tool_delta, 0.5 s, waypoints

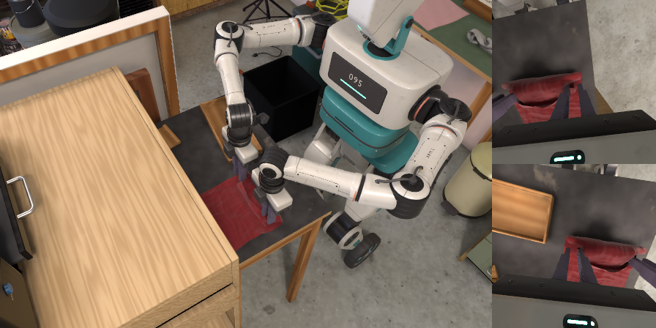R -13 1008 703, 0 100 0, 50 0 -87, 20. L 71 1010 556, 0 100 0, 50 0 -87, 20. Base. Camera 1064, 0 81 59, 100 -1 0

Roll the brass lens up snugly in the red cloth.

R516518473499498539501 L504559457500499500500 B499500500
